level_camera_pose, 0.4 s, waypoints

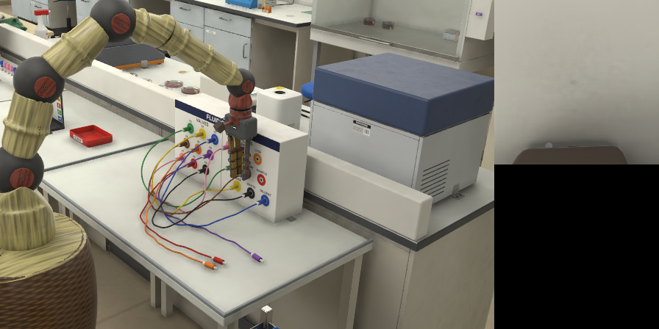R 15 757 1706, 4 100 3, 69 0 -72, 25. Base. Camera 889, 2 39 92, 100 -4 0
R504689676504600503569500428025 B500500500

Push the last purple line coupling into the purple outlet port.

R503686676504600503569500427025
